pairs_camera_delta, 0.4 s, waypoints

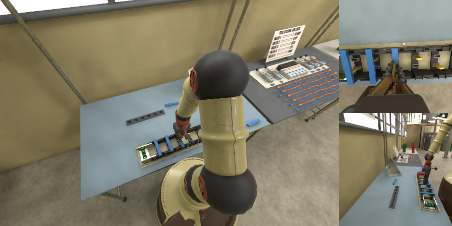R 70 167 907, 0 59 81, 93 -29 22, 0. Base. Camera 1732, 0 -59 -81

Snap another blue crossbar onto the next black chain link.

position x=-6 y=-48 z=+0 rotation rx=+0.0 ry=-3.6 rz=-5.0 grip=+38 | base forward=+0 left=+0 turn_left=+0.0
